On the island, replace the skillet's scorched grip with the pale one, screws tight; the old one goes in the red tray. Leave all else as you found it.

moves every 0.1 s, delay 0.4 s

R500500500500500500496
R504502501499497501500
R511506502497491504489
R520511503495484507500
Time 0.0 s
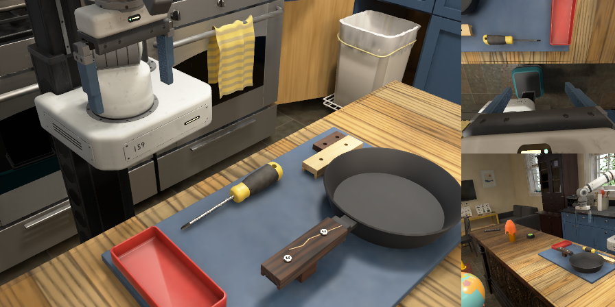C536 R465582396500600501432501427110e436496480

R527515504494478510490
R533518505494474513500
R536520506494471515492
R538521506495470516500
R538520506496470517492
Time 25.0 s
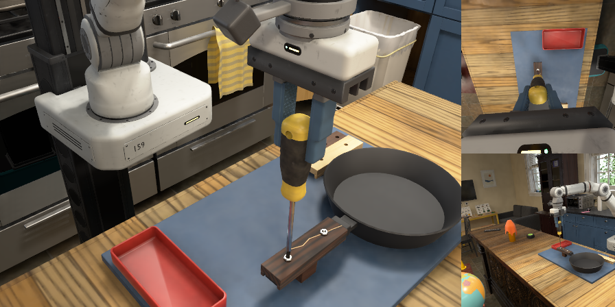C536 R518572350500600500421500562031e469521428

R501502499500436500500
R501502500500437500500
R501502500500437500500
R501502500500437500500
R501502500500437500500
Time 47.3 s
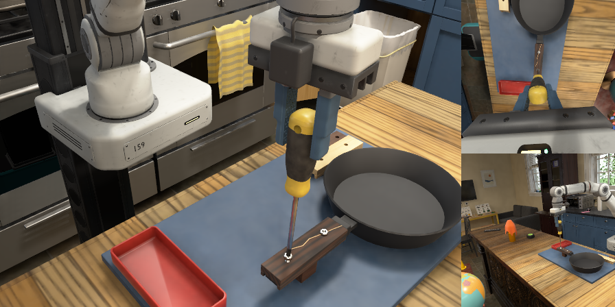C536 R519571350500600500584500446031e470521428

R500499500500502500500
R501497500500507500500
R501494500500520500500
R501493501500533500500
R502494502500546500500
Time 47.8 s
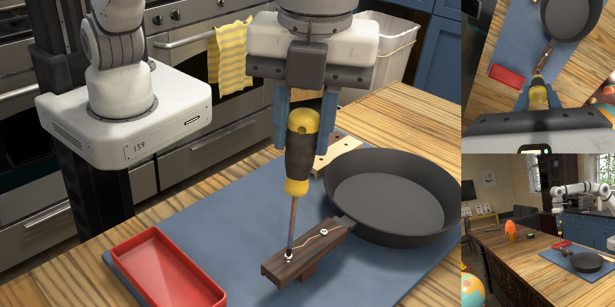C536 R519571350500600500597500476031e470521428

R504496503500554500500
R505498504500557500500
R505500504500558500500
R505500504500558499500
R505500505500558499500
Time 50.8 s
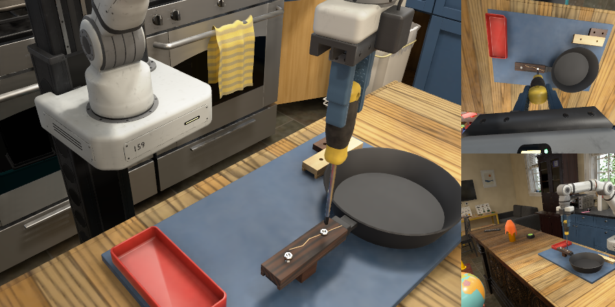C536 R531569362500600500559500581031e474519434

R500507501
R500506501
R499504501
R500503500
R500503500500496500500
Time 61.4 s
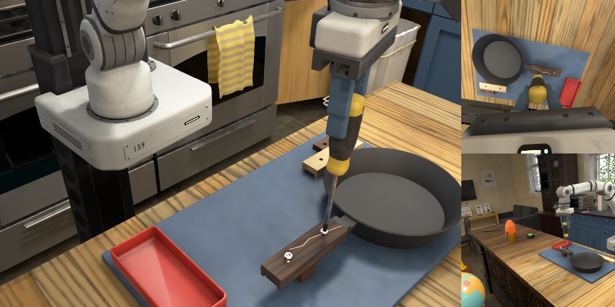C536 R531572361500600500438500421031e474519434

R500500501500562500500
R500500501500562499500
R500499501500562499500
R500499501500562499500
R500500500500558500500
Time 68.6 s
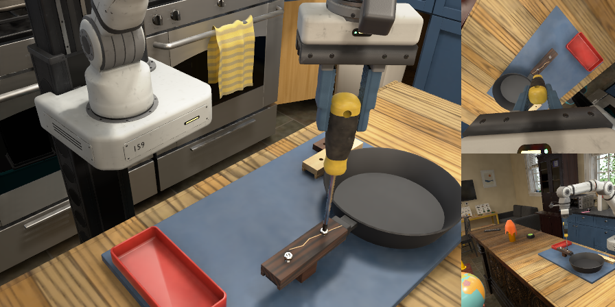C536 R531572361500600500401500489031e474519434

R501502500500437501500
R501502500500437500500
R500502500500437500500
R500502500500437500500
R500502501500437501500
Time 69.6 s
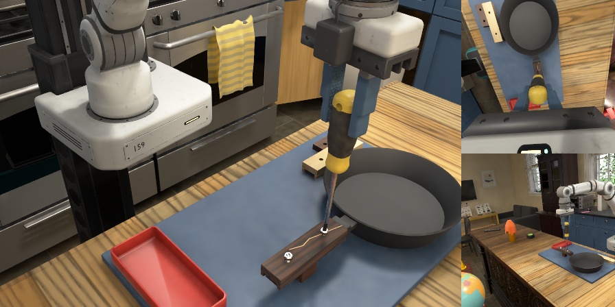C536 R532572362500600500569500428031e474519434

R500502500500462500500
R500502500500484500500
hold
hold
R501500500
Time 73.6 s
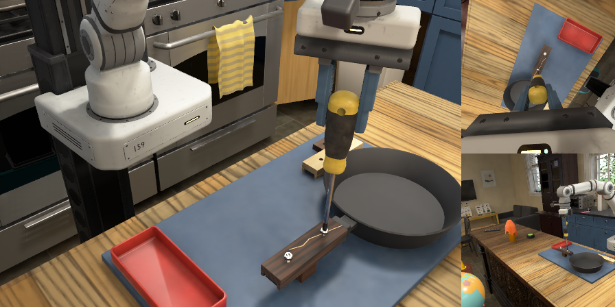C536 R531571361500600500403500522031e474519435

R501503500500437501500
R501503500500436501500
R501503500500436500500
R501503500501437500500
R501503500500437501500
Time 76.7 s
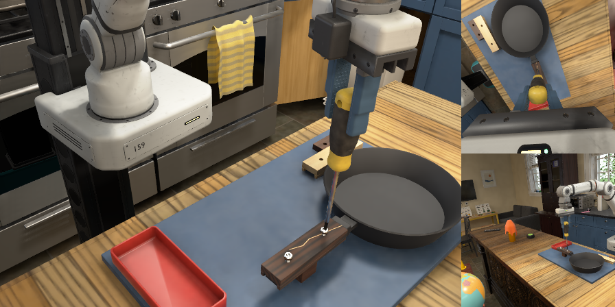C536 R532571361500600500533500406031e474519434

R499499501500562499500
R499499501500562499500
R499499500500562499500
R499500500500562500500
R500500501500562500500
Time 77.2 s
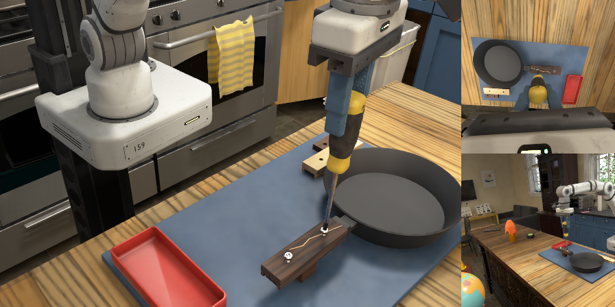C536 R531571361500600500430500429031e474519434

R500500501500562499500
R500499501500562499500
R499499501500563499500
R500500501500559500500
R500501501500537500500
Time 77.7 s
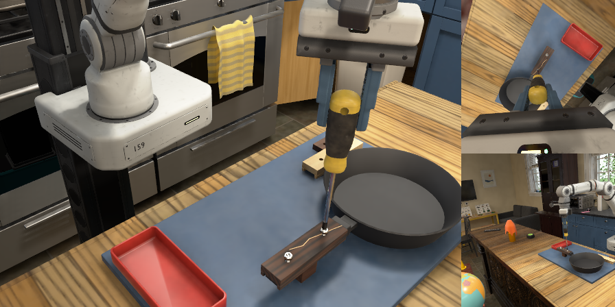C536 R531571361500600500405500531031e474519434

R500503500499510500500
R500503500500478500500
R500501499500453500500
R500501499500441500500
R500501499500438500500
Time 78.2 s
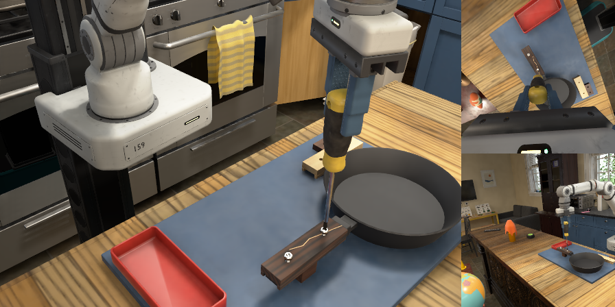C536 R531571362500600500473500596031e474519434

R501501499500437500500
R501501499500437501500
R501501499500438501500
R501501500500438500500
R501501500500438500500
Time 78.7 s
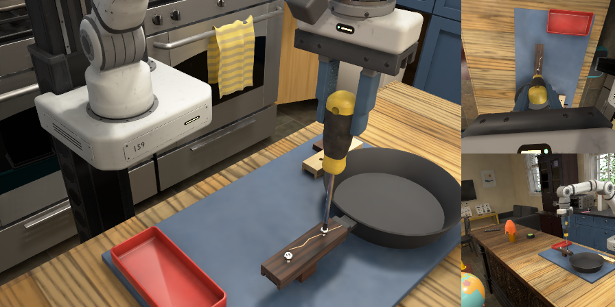C536 R531571361500600500415500552031e474519435

R501501500500438500500
R501501500500437500500
R501501500500437500500
R501501500500438500500
R501501501500438500500
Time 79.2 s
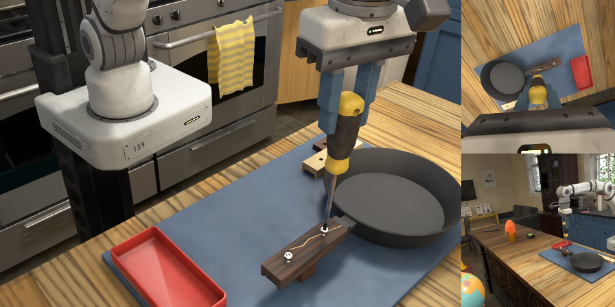C536 R531571361500600500415500447031e474519434

R501501501500438500500
R500501501500438500500
R500501501500438500500
R500501501500438500500
R500501500500438501500
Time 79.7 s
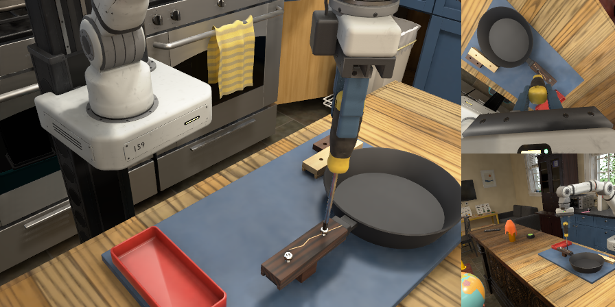C536 R532571361500600500511500401031e474519434

R500501500500438501500
R500501500500438500500
R499501500500442500500
R499501500500462500500
R500501500
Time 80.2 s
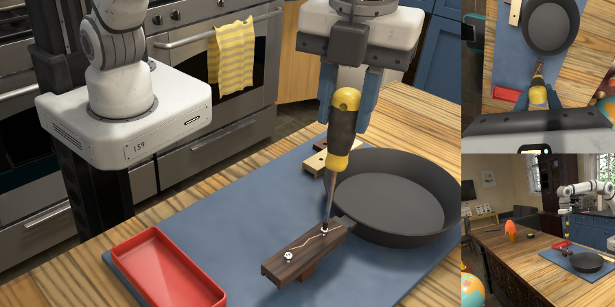C536 R532571362500600500594500465031e474519435

hold
R500501500500500500500
hold
hold
R500500500
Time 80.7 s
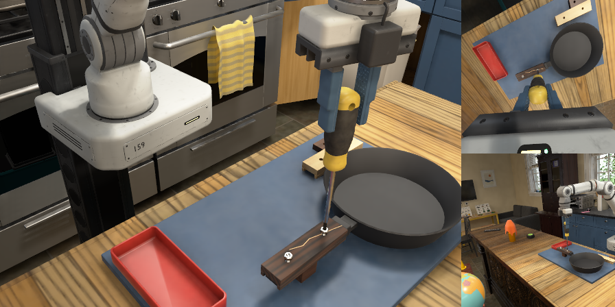C536 R531571362500600500591500541031e474519435

R500498500500505500500
R500498500500525500500
R500498500500548500500
R500499499500560499500
R501500499500562499500
R500499500500562500500
R500499500500562500500
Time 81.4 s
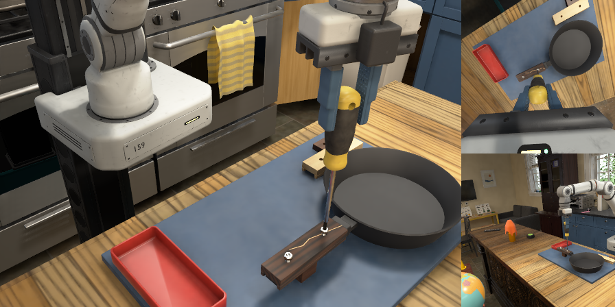C536 R531571362500600500596500529031e474519435

R500499500500562500500
R500500499500562499500
R500500499500562500500
R499500500500562500500
R499500500500562499500
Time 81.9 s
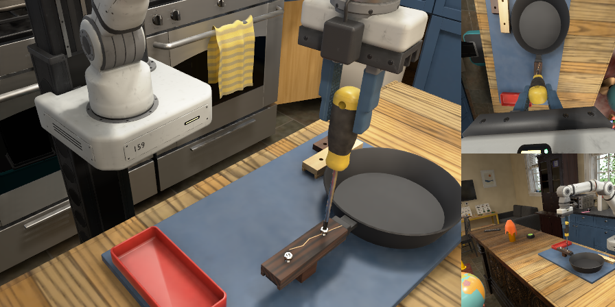C536 R532571362500600500570500428031e474519434

R499499500500562499500
R499499500500562500500
R500500500500562500500
R500499500500562499500
R499499500500562499500
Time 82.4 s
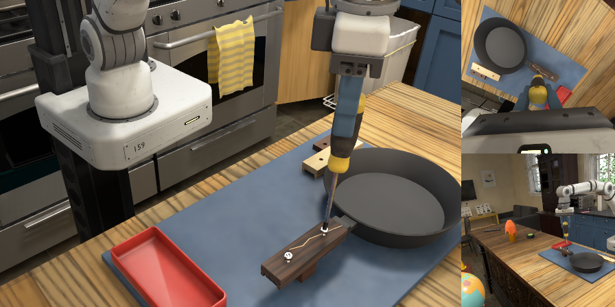C536 R531571361500600500467500406031e474519434

R499499500500562499500
R499500501500562500500
R499500501500562500500
R500500501500562500500
R500499501499562499500
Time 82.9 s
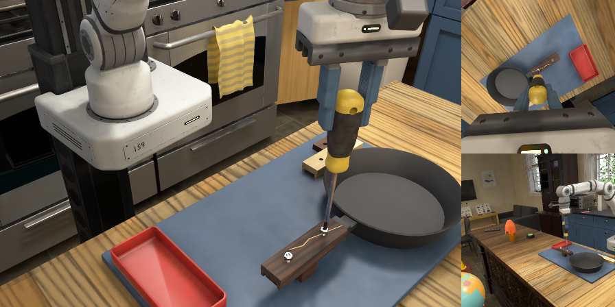C536 R531571361500600500401500488031e474519434

R500499501499558499500
R500501501500537499500
R500503500500511500500
R500503499500478500500
R500502499500453500500
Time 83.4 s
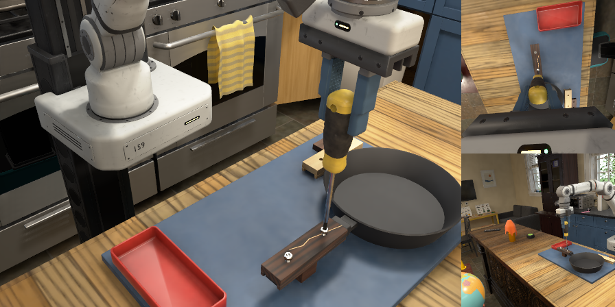C536 R531571361500600500445500583031e474519434

R500502499500440500500
R501502499500438501500
R501502499500437501500
R501502499500437500500
R500502499500437500500
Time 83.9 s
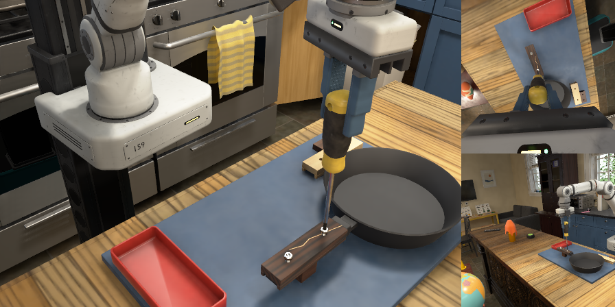C536 R531571362500600500445500584031e474519435

R501502500500437500500
R501502500500437501500
R501502500500437500500
R501502500500437500500
R501502500500437500500
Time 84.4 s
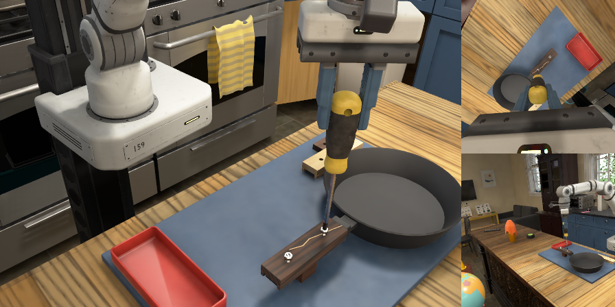C536 R531571361500600500401500489031e474519434

R501502500500437501500
R501502500500437500500
R501502500500437500500
R500502501500437500500
R501502501500437500500
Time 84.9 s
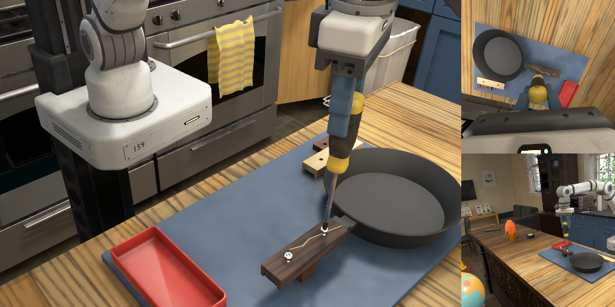C536 R531571361500600500465500406031e474519434

R500502501500437500500
R500502500500437501500
R500502500500437501500
R500502500500437501500
R499502500500441500500
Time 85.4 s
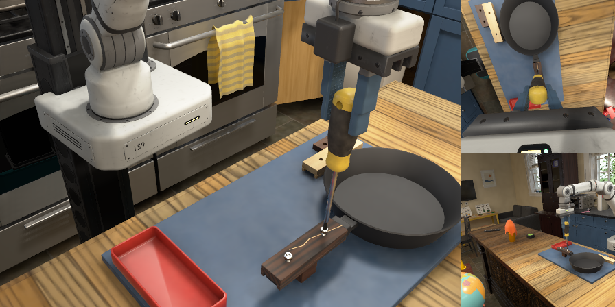C536 R532571362500600500569500427031e474519434

R499502500500461500500
hold
hold
hold
R500498500500499500504
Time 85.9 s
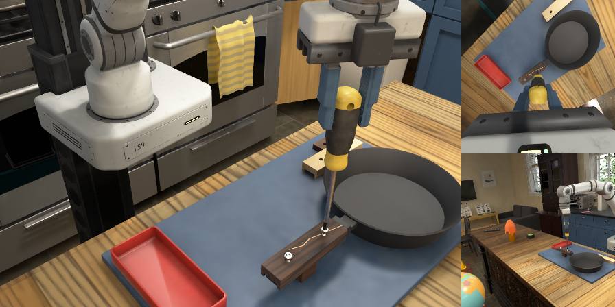C536 R531571362500600500596500527031e474519435

R499494501500500501500
R496490505498505502500
R492488512495512504500
R486491522491522508500
R480495530487531510500
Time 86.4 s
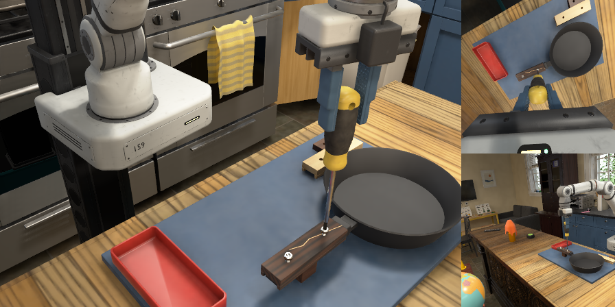C536 R531571362500600500592500540031e474519435

R475502537481537511500
R471507541477541510500
R469512542474541508500
R469516540472540506500
R472521534473534504500
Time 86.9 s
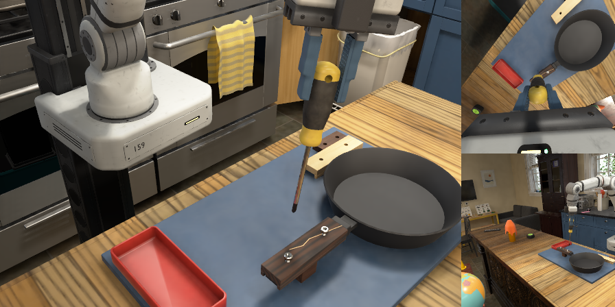C536 R525567371486598487599515504031e470511445

R477526528476526503500
R483532517482517503500
R489537509487510504500
R496540504492505504500
R502540504496502503500
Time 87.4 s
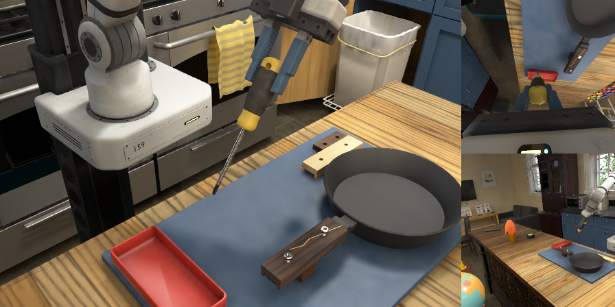C536 R509576391458582462576508435031e462502465

R506539507498500502500
R510539510499500502500
R513539512
R514539512
R512535510
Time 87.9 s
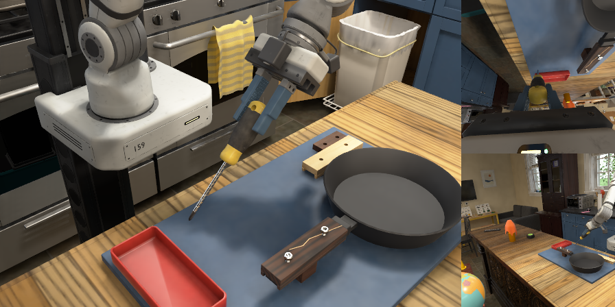C536 R506595395448572454566500425031e468504464

R509531508
R506526506
R503522504
R502516502
R501510501
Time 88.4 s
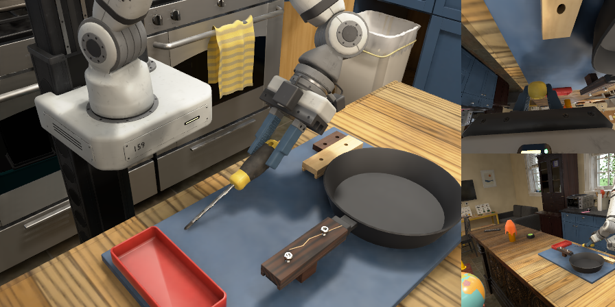C536 R512614400446570453566500425032e481511460

R501506501
hold
hold
hold
R500500500501500499520
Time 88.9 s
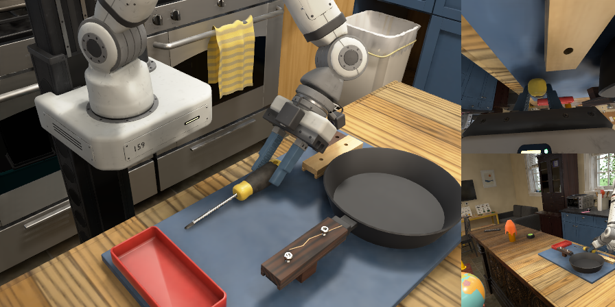C536 R513623402447570453566500425032e487515458

hold
hold
hold
hold
hold
R500496501
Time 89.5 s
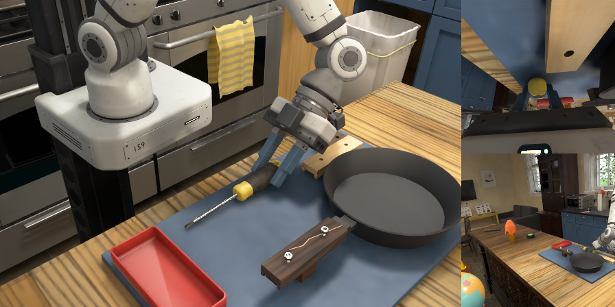C536 R513623402447570453567500425039e487515458

R501489501
R503479500501500499493
R506470496503500496500
R508465489506500492500
R510463481509500489493
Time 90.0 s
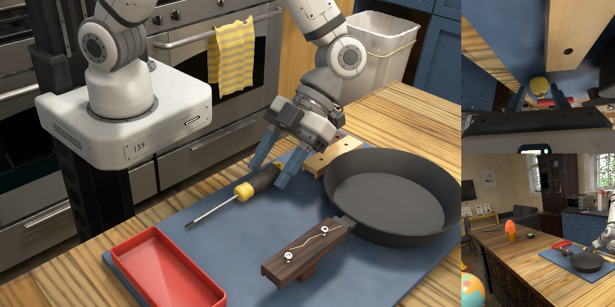C536 R513622402447571453566500425052e487514458

R512469472512500486493
R515478463515500484493
R516490456516499482493
R518500450516499481493
R518506449515500482493
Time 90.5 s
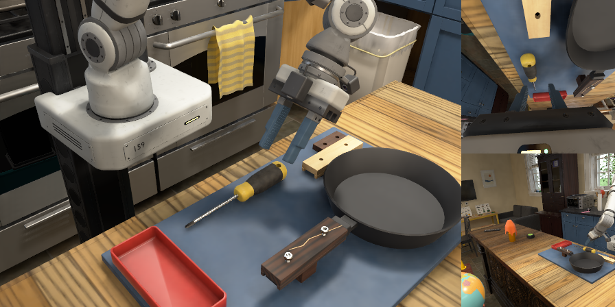C536 R517606397457581461567500425038e477509460

R517507451514500483500
R515507458512499485500
R511505468510499488500
R507504480506500492500
R504502491
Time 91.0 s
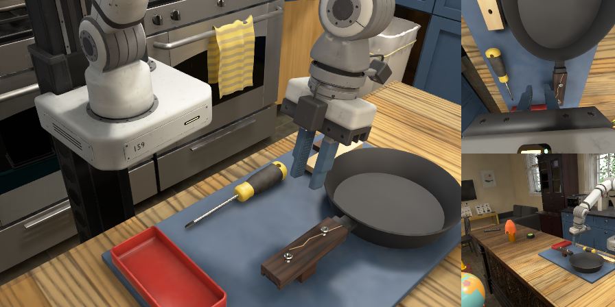C536 R527604373485598487567501426024e474513446

R501500499500500499500
hold
hold
R500504500
R500508499
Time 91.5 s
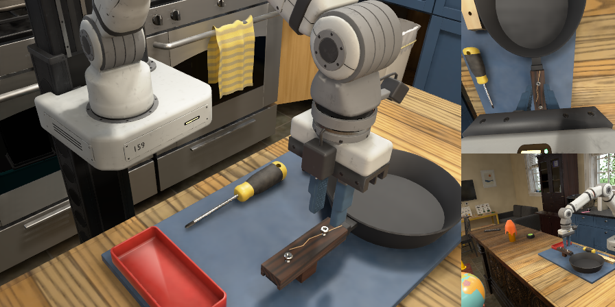C536 R531606361500600500568500426024e476522432

R499513499
R499514499
R499511500
R500508500
hold
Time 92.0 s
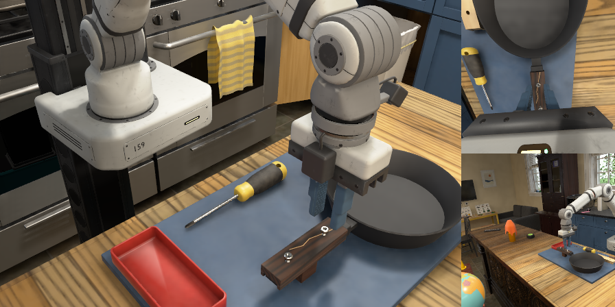C536 R531608361500600500568500426024e476522432

R500501500
hold
R500500500500500500491
hold
hold
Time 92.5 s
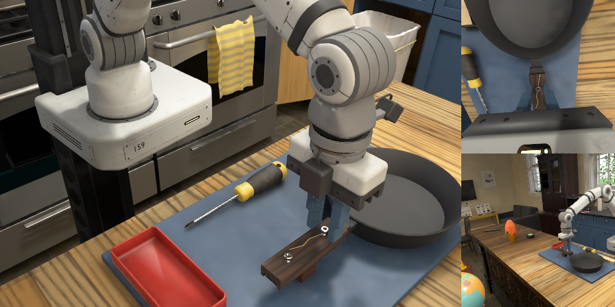C536 R531612361500600500568500426024e477523430

R500499500500500500492
hold
R500500500500500500496
hold
R500500500500500500496
hold
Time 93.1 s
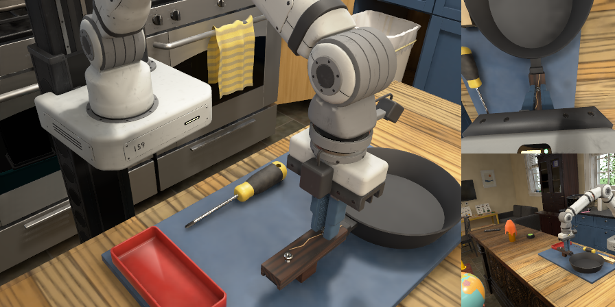C536 R531612361500600500568500426010e477523430

hold
R500496500
R500492501
R501487505
R504485511
R508486523
R512489535
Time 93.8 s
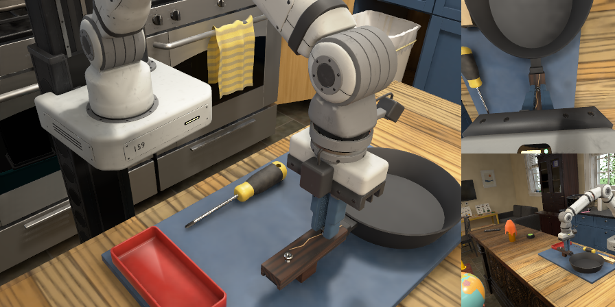C536 R531612361500600500568500426010e477523430

R515493547
R518497555
R520500559
R520500560
R520500560
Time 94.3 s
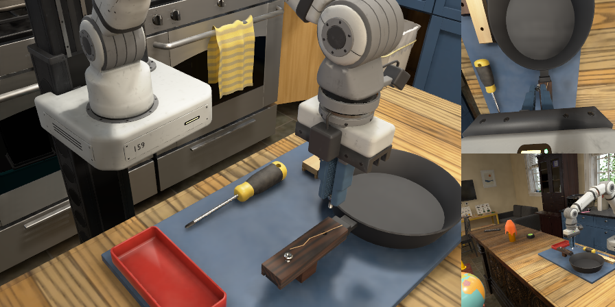C536 R535605372500600499568500426010e476518437

R520501559
R519502558
R518503555
R515508545
R512513534
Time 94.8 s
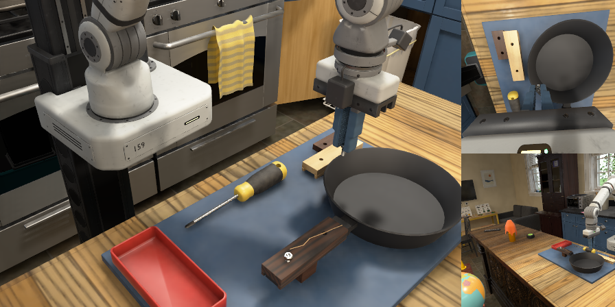C536 R545605403500600499568499426010e476511453

R507516520
R503515510
R501509502
hold
hold
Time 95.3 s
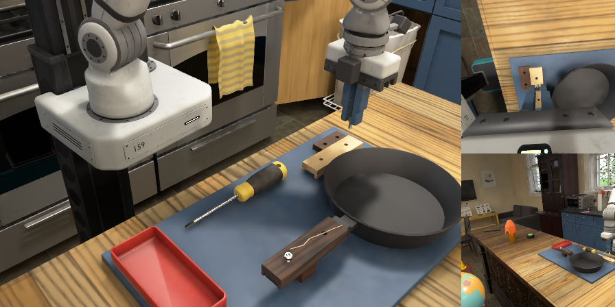C536 R552609426500600499568500426010e478508463

hold
R498502498
R497505497
R497509496
R498512497
R499512499
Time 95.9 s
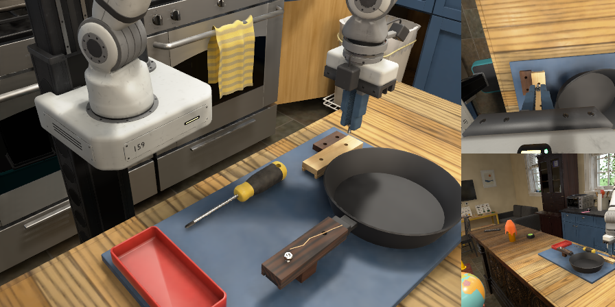C536 R552613427500600500568500426010e479509463

R501508501
R502505502
R502505502
R501505501
R500505500
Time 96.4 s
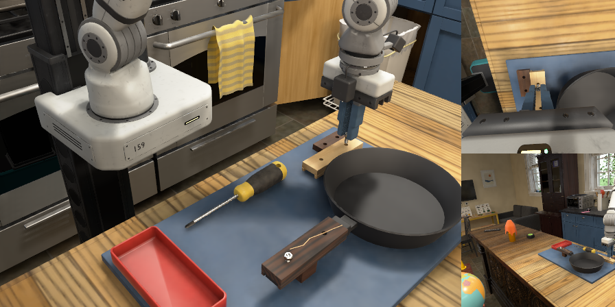C536 R551617426500600500568500426010e481510462

hold
hold
hold
R500501500
R500502500
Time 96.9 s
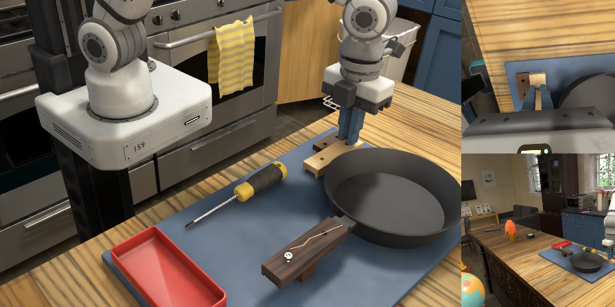C536 R552620427500600500568500426010e482511461

R499503500
R499502500500500500510
hold
hold
R500500500
hold
